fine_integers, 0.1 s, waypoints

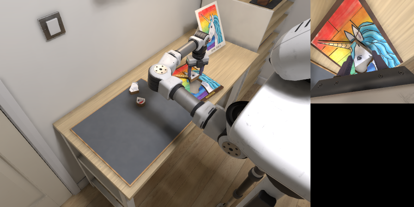R 645 -376 66, 0 0 -100, -57 -82 0, 58. Base. Camera 188 458 842, 45 -49 -74, -74 -67 0
64546,-37647,6647,29934,-9430,52,5768,0,0,0

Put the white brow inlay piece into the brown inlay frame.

64460,-37598,6739,30003,-9220,22,4770,31,37,-3
